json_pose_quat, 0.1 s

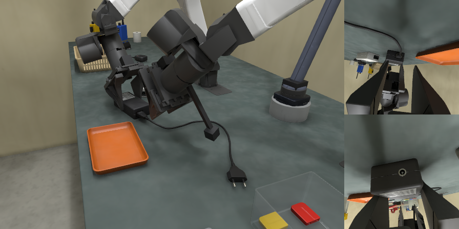R 379 -246 14, -11 62 -78, -98 -18 0, 55. L 360 -73 59, 13 -76 -64, 98 18 -1, 46. Camera 590 399 329, -42 -78 -46, -88 48 0
{"right": {"position": [0.379, -0.246, 0.014], "rotation": [0.215, -0.723, 0.605, 0.256], "gripper": 0.055}, "left": {"position": [0.360, -0.073, 0.059], "rotation": [0.323, 0.577, 0.698, -0.275], "gripper": 0.046}}

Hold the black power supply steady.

{"right": {"position": [0.378, -0.245, 0.014], "gripper": 0.044}, "left": {"position": [0.364, -0.093, 0.054], "rotation": [0.321, 0.582, 0.697, -0.267]}}
